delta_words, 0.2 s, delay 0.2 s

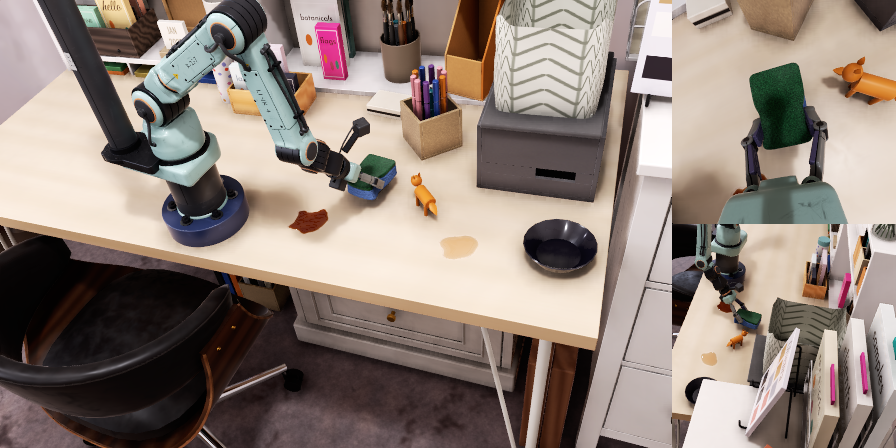R -62 784 928, 36 77 53, 84 -1 -55, 50. Camera 1584, -10 69 72, 99 15 0

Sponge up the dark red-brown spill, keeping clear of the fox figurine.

R left 33 down 18 near 60 ccw 7 close 2
